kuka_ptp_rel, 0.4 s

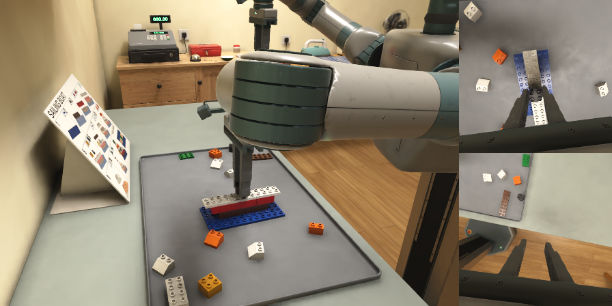R joints 135 70 -104 120 -63 106 32, 421 -398 1092, 0 0 -100, 35 -94 0, 43. L joints 102 32 -101 123 96 -80 110, 483 108 880, 0 0 -100, 36 -93 0, 30. Torso joints 608. Camera 487 804 1295, 3 -91 -42, -100 -4 0

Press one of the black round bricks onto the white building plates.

L: PTP_REL {A1 -0.42, A2 -0.11, A3 -0.25, A4 0.32, A5 -0.62, A6 0.27, A7 0.49}
L: GRIP(0.0)
